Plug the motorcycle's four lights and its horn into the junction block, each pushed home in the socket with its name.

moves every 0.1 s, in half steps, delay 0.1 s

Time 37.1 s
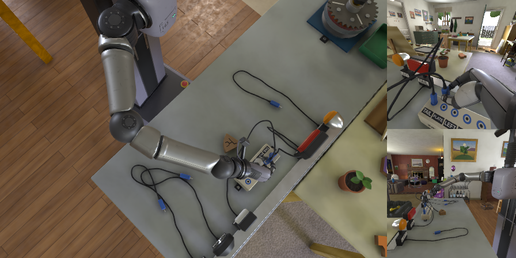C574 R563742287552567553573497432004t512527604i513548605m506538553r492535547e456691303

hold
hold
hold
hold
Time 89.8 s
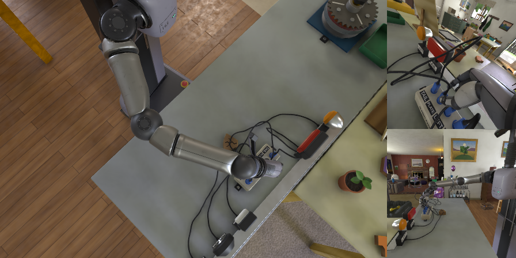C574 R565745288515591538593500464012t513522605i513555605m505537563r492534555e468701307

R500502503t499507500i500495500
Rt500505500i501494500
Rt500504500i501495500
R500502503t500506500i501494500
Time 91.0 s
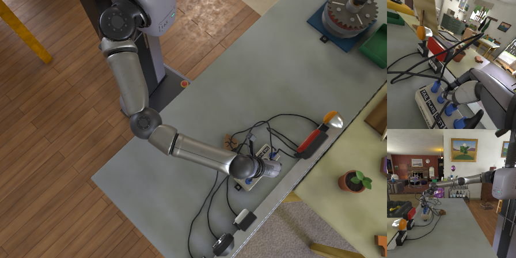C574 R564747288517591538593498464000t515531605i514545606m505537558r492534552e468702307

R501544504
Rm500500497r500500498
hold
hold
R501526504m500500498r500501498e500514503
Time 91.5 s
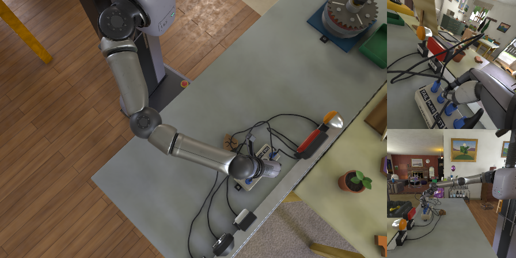C574 R564747288517591538593498464000t515532605i515546606m505537555r492534550e468702307

R501512504
R503500503
R503492503m500501499r500501499
hold
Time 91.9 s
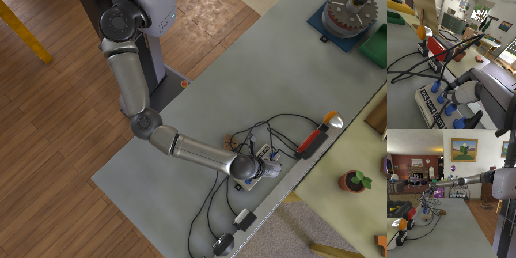C574 R565746288515591538593499464000t515531605i514545606m505537554r492535548e468703307

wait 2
R501492501r500501499
Rt500512496i501489496m500499502r500500501
R501492501t500500499i499502499m500500505r500499504
R501492504t500492499i499511499m500499509r500497506
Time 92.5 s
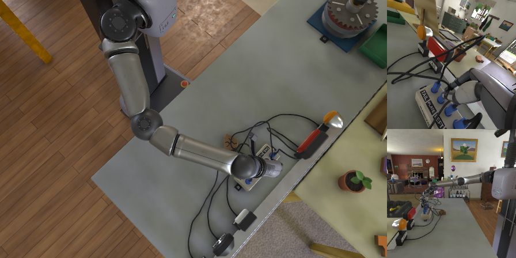C574 R565746288514591538593500464000t513531605i514545606m505538553r492536547e468702307

R508492512t500491499i499513499r500498506
R516494520t500491499r500499505
R525498529t499495500i499505500
R529500531t500499500
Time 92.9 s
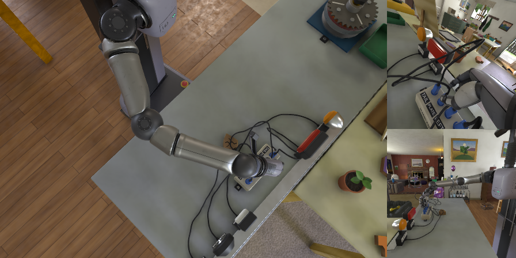C574 R566745289515591538593500464011t513523604i513556605m505537562r492534554e468701307

R523502528
R515502519
R508500512
hold
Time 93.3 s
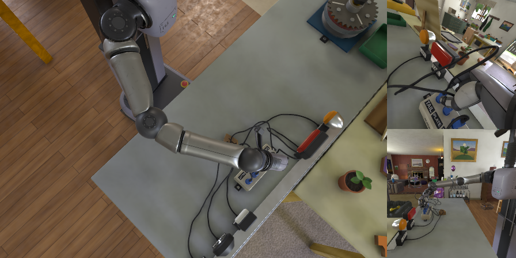C574 R570745293515591538593500464013t513522604i513557605m505537562r492534556e471701308

hold
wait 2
R500500503t500505500i500496500
R500502503
Rt500505500i500496500
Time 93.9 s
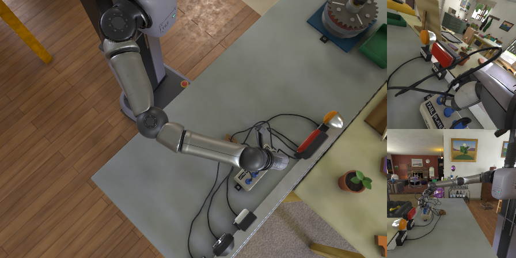C574 R570745294515591538593500464012t513522604i513557605m505537562r492534556e472701308

R497502503t500504500i501496500
Rt500504500i501496500
R497502503t500504500i501496500
R500506503t500504500i500496500
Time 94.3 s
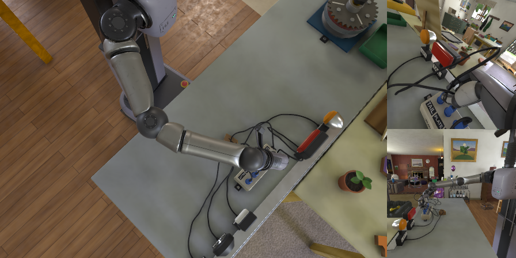C574 R570746294515591538593500464004t513528604i513552605m505537562r492534556e471701308

R500510503t500504500i500496500
R500516503t500501500i500496500
R498522504t499499500i500495500
R498530504t499502499i500498499
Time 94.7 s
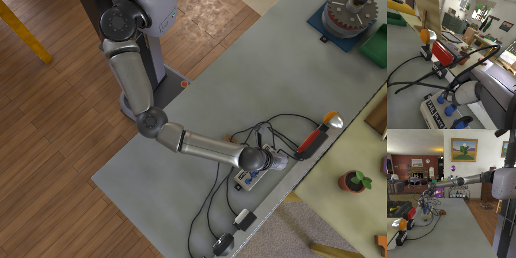C574 R570746294515591538593499464000t513531605i514549606m505537562r492534556e472702309

R497536503t500508498i501493498m500500499r500500499
R497540503t500515495i502489495m500500497r500500497
R497542503t500517494i502486494
R500544503m500500497
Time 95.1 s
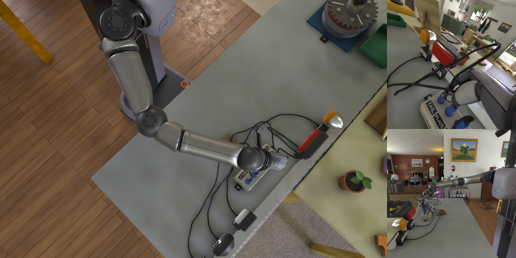C574 R570747294517591538593498464000t514531605i514547606m505537561r492534555e472702309

Rm500500497r500500498
Rr500500498
hold
Rm500500497r500500498
